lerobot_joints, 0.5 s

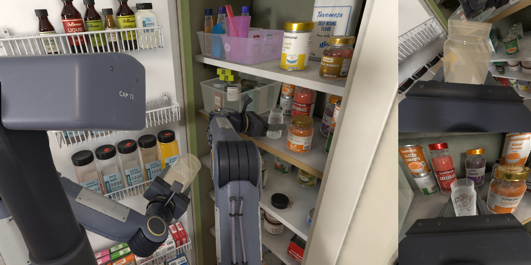R joints -35 39 -30 69 -84 76 -82, 626 -317 1267, 40 -90 -17, -92 -40 0, 49. L joints -47 16 23 132 72 -79 89, 382 -6 1197, 100 -4 -9, -8 -80 -60, 69. Torso joints 522. Camera -168 -178 1648, 87 16 -47, 15 -99 -4
{"right_j1.pos": -35.4, "right_j2.pos": 39.3, "right_j3.pos": -29.9, "right_j4.pos": 68.7, "right_j5.pos": -83.5, "right_j6.pos": 75.9, "right_j7.pos": -81.7, "right_grip.pos": 44, "left_j1.pos": -46.8, "left_j2.pos": 15.6, "left_j3.pos": 22.9, "left_j4.pos": 132.3, "left_j5.pos": 71.6, "left_j6.pos": -78.6, "left_j7.pos": 89.4, "left_grip.pos": 63, "t1.pos": 522.5}

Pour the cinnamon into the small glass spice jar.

{"right_j1.pos": -35.3, "right_j2.pos": 39.4, "right_j3.pos": -29.9, "right_j4.pos": 68.7, "right_j5.pos": -83.5, "right_j6.pos": 75.9, "right_j7.pos": -81.7, "right_grip.pos": 61, "left_j1.pos": -46.8, "left_j2.pos": 15.9, "left_j3.pos": 22.9, "left_j4.pos": 132.1, "left_j5.pos": 71.6, "left_j6.pos": -78.8, "left_j7.pos": 89.4, "left_grip.pos": 54, "t1.pos": 522.4}
